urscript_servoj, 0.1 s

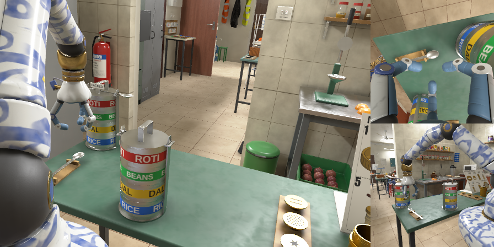R joints -40 39 -9 81 7 60 68, 506 298 112, 0 -1 -100, 78 -62 0, 44, tips 0 -30 133, 26 15 132, -26 15 133. Torso joints 496. Base. Camera -127 -288 474, 87 33 -37, 39 -92 9
servoj([-0.6973, 0.6842, -0.1637, 1.4211, 0.1143, 1.0497, 1.1807])
rq_move(176)
set_thumb([0.000, -0.030, 0.133])
set_index([0.026, 0.015, 0.132])
set_middle([-0.026, 0.015, 0.133])
set_torso([0.496])
set_base([0.000, 0.000, 0.0000])

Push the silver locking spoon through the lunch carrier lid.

servoj([-0.6904, 0.7454, -0.1552, 1.4460, 0.1233, 0.9631, 1.1728])
set_index([0.026, 0.015, 0.133])
set_base([0.000, 0.000, 0.0001])
